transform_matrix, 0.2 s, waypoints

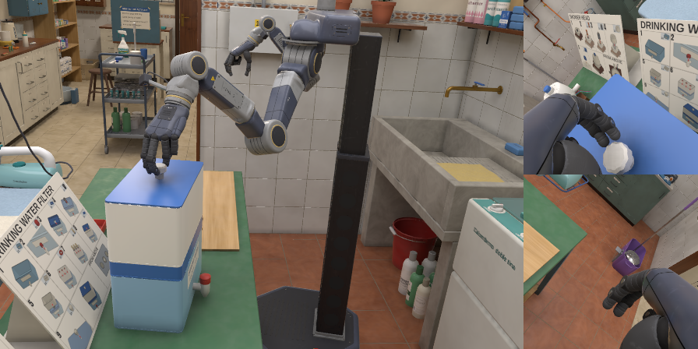R 387 -336 400, 0 0 -100, 94 33 0, 53, tips 15 13 124, 24 81 126, 7 81 125, -10 40 66, -21 39 59. L 347 703 355, 1 -1 -100, -16 -99 0, 39, tips 15 -20 124, 24 -73 125, 6 -74 125, -10 -41 60, -21 -39 55. Base. Camera -23 1652 740, 13 -92 -37, -98 -16 6
right matrix: -0.335 0.942 0.003 0.387 0.942 0.335 -0.002 -0.336 -0.003 0.003 -1.000 0.400; gripper: 0.053; thumb: 0.015 0.013 0.124; index: 0.024 0.081 0.126; middle: 0.007 0.081 0.125; ring: -0.010 0.040 0.066; little: -0.021 0.039 0.059
left matrix: 0.987 -0.163 0.011 0.347 -0.163 -0.987 -0.005 0.703 0.012 0.003 -1.000 0.355; gripper: 0.039; thumb: 0.015 -0.020 0.124; index: 0.024 -0.073 0.125; middle: 0.006 -0.074 0.125; ring: -0.010 -0.041 0.060; little: -0.021 -0.039 0.055
base: 0.000 0.000 0.000

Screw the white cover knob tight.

right matrix: -0.335 0.942 0.003 0.386 0.942 0.335 -0.002 -0.336 -0.003 0.003 -1.000 0.400; index: 0.025 0.081 0.126; little: -0.021 0.040 0.059
left matrix: 0.956 0.294 0.001 0.347 0.294 -0.956 -0.008 0.704 -0.002 0.008 -1.000 0.354; index: 0.024 -0.074 0.125; ring: -0.010 -0.040 0.064; little: -0.021 -0.040 0.058
